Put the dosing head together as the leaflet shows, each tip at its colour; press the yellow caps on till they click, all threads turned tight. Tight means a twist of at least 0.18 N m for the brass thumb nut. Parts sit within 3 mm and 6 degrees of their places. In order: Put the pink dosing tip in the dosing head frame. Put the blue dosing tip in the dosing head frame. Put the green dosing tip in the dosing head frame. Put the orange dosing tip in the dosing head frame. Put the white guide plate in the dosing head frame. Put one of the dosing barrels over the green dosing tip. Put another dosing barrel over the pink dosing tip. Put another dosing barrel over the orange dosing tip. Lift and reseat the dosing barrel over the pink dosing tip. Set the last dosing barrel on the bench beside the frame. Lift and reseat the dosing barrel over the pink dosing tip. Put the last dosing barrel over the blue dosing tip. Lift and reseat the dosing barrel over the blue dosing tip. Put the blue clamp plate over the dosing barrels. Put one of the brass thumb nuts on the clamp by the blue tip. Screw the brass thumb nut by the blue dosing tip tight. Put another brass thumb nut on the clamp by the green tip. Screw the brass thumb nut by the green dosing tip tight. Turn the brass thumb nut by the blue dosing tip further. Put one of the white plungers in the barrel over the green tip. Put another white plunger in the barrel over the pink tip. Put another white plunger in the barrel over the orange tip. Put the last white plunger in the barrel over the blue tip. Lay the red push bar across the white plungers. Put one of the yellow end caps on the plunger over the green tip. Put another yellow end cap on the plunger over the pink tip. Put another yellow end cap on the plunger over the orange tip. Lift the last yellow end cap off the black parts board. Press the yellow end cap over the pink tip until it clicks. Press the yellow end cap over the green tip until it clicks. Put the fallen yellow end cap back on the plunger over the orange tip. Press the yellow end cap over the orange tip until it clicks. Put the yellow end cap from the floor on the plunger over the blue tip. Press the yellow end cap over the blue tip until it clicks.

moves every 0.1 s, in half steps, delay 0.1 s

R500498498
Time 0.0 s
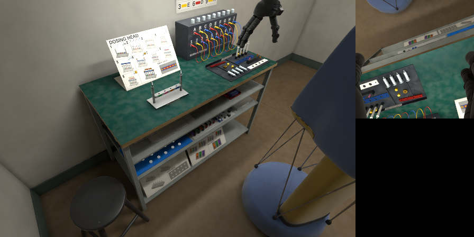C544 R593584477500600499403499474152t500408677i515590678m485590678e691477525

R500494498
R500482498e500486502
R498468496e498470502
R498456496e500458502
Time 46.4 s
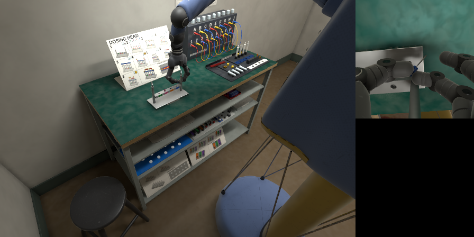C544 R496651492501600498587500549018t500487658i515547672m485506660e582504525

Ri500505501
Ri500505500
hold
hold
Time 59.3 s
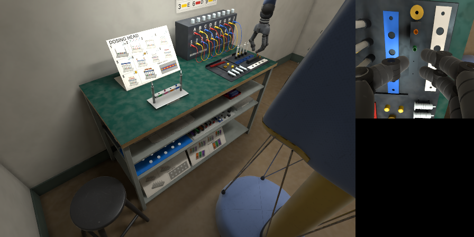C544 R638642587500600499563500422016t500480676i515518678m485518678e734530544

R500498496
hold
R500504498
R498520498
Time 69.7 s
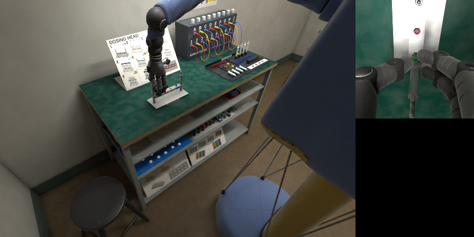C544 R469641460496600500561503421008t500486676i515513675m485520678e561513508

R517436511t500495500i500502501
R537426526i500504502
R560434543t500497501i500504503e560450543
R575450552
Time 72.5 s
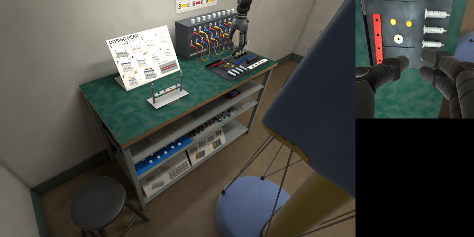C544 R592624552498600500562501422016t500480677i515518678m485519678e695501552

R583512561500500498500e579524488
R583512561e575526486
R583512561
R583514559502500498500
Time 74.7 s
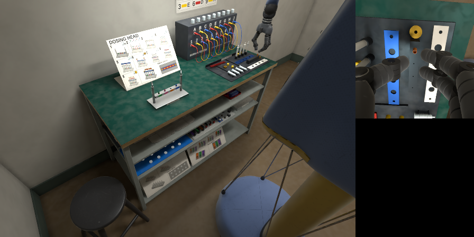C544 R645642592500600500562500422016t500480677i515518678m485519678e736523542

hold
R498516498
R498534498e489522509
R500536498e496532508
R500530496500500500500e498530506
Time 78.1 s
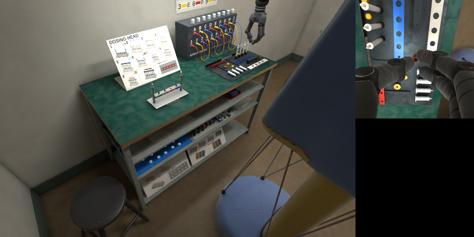C544 R618619572501600500562499422004t500488675i515512675m485519678e718508548

R419466437e431458512
R421470438498500500500e431470512
R419472437e429476512
R419474436e423470508
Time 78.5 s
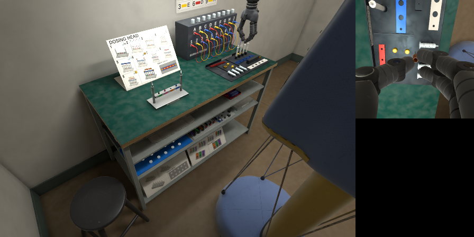C544 R600612559502600500562499422004t500489675i515512675m485519678e701499550

R417476435498500500500e416448497
R417476435e412448493
R417478437e416468497
R417480437e418482500
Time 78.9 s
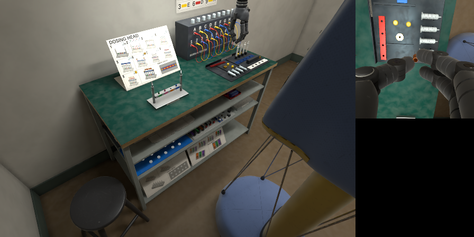C544 R582607545503600499562498422004t500489675i515512675m485519678e681488549

R417484435500500500500e412484497
R415486435e410488495
R415486435e414492493
R416488433498500500500e412494491
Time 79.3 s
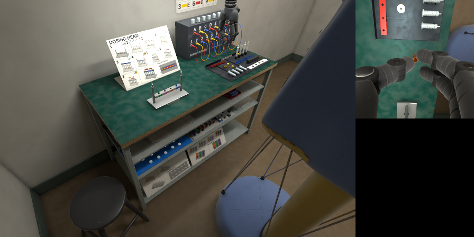C544 R563604531503600500562498422004t500489675i515512675m485519678e659484547

R417490435e412496489
R417494435e411498485
R417498435e409500483
R415498435e407504479
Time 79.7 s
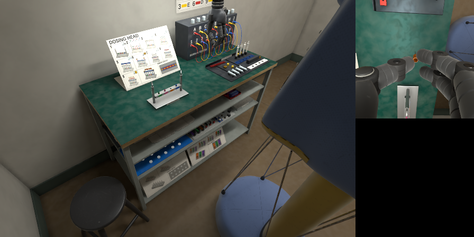C544 R544603517504600499562497422004t500489675i515512675m485519678e638482543

R417498435500500500500e409506477
R416504433e407510473
R416506433e408512469
R417510437e412516469
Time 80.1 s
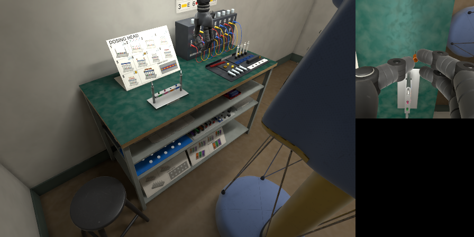C544 R525604503505600499562496422004t500489675i515512675m485519678e616483536

R417512437e414518467
R419520437498500500500e412522463
R421524438
R421532438
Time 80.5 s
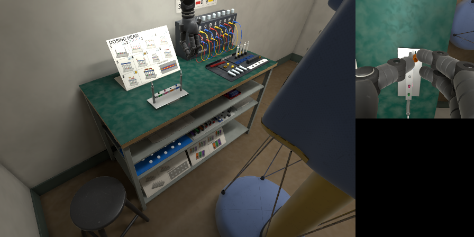C544 R507608489506600498562495422004t500489675i515512675m485519678e596486527

R423540440
R429552444
R439562451e426548462
R454572463e440552471
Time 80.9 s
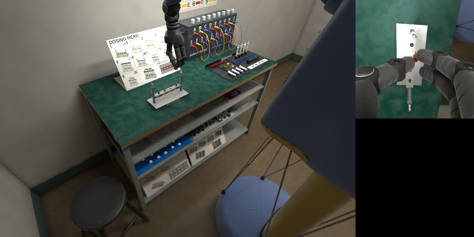C544 R490619477506600498562494422004t500489675i515512675m485519678e578496518

R467578474e453560483
R485566485e470550494
R496544496
R502520498500500500500
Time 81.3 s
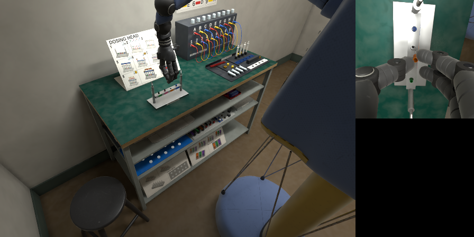C544 R484634472506600498562495422004t500489675i515512675m485519678e571505516

hold
hold
hold
R502508500503500510500
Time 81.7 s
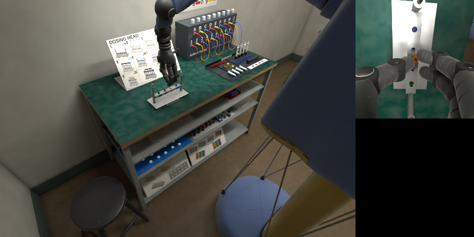C544 R484636472506600498562495422004t500489675i515512675m485519678e571506516

R502516500505500516500
R504520498503500512500
R502522498
R500522498
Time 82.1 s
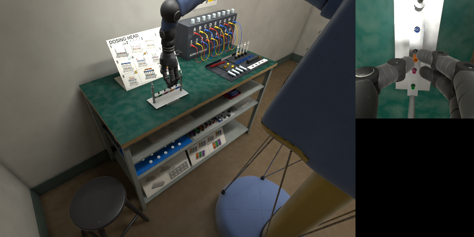C544 R485640473498600500562502422004t500489675i515512675m485519678e574508519

R498518496
R498510496
R500506498
hold
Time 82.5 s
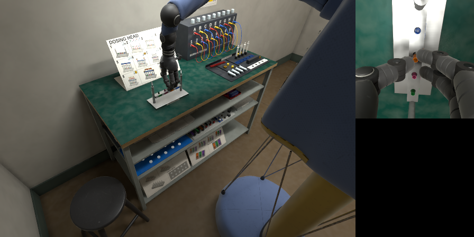C544 R484644473498600500562502422004t500489675i515512675m485519678e573510520

hold
hold
Rt500501500i500498499
R500496496t500499500i500499500
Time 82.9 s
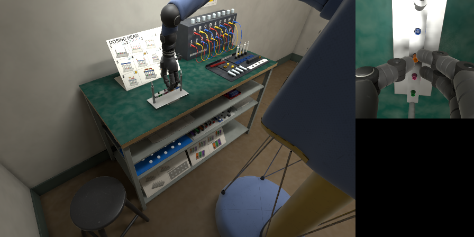C544 R484644473498600500562502422004t500488675i515512675m485519678e573511520

Rt500498500i500502500m500502500
R500492498t500497500i500503500m500503500
R500476498t500496500i500505500m500505500
R502454498t500494500m500501500
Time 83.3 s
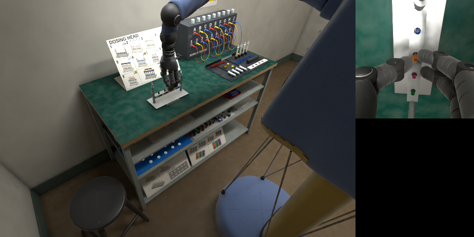C544 R484642473498600500562502422010t500485676i515514675m485521678e574509520

R510430503t500494500i500504501m500499500
R521414511t500495501i500503502e534446508
R543416526i500503502e553442521
R562428537e568452534
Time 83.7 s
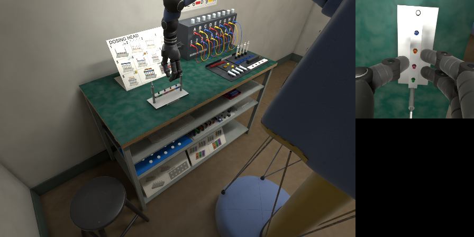C544 R490625476497600500562502422018t500479676i515519677m485520678e582498522

R576444546i500502501e578464542
R583460551e584474547
R587474553e586482547
R589482555e588486545
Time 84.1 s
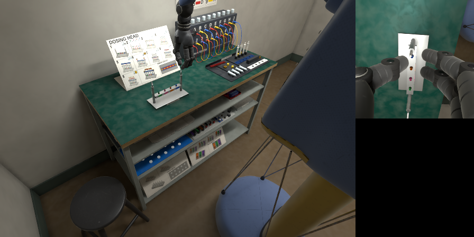C544 R508616487497600500562502422019t500479677i515520678m485520678e602490533

R587488553e588492543
R587494553500500496500e586498541
R589498555e590500539
R589500553e594502537
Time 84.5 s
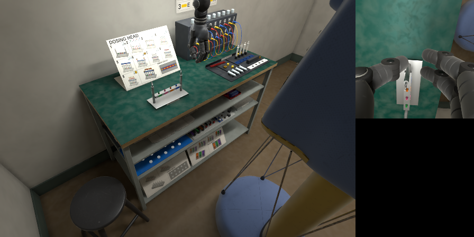C544 R528614500498600500562502422019t500479677i515520678m485520678e622488542

R591504553e594506533
R589506553e595508529
R589508553e597510527
R589510553500500498500e599514525
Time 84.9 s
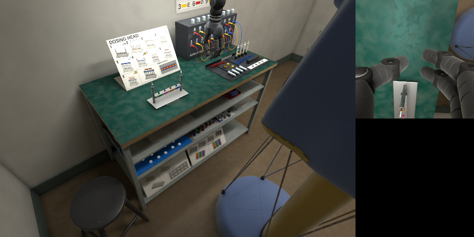C544 R548616513498600500562501422019t500479677i515520678m485520678e644489548

R587512553e597518521
R587514553e595520517
R589516553e597520513
R589516553500500498500e598524509
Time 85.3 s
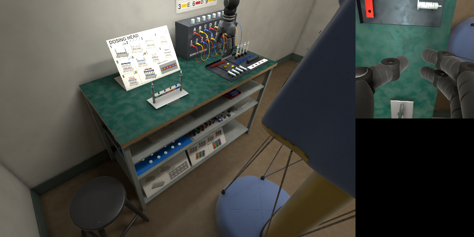C544 R568620525498600500562501422019t500479677i515520678m485520678e667493552

R587516553e596526505
R587518553e598530503
R587522553e594530499
R585522551e590530495
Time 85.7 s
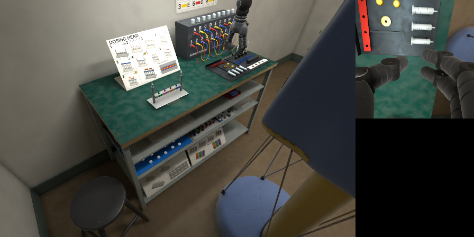C544 R588625538498600499562501422019t500479677i515520678m485520678e689499552

R587522551e591532491
R587522553502498498500
R585524551
R583526551
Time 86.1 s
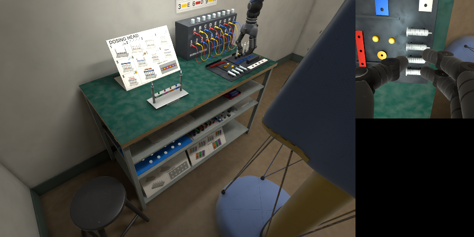C544 R607630550499600500563501422019t500479677i515520678m485520678e709506550

R585528553e581536480
R585528551
R583528549
R581530551
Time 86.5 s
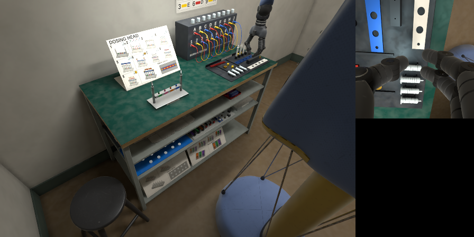C544 R626637562499600500563501422019t500479677i515520678m485520678e728515545

R579534548500500498500e565562480
R570534542
R549534529
R523526513
